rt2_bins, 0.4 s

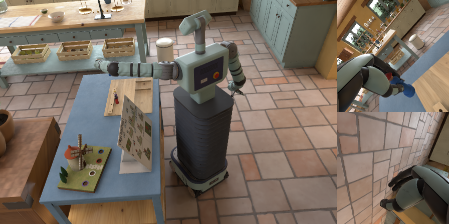R 142 -597 595, -50 -61 -61, 86 -35 -36, 30, tips 13 18 105, 17 61 105, 4 60 106. L 583 432 1044, 23 -13 -97, -84 48 -26, 13, tips 12 -24 105, 18 -49 106, 3 -51 105. Base. Camera -1104 867 2134, 64 -35 -68, -53 -85 -6

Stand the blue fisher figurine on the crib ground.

0 129 127 127 128 128 128 160 128 128 128 128 128 128 128 128 128 130 127 128 128 128 128 254 128 128 128 128 128 128 128 128 128 102 136 131
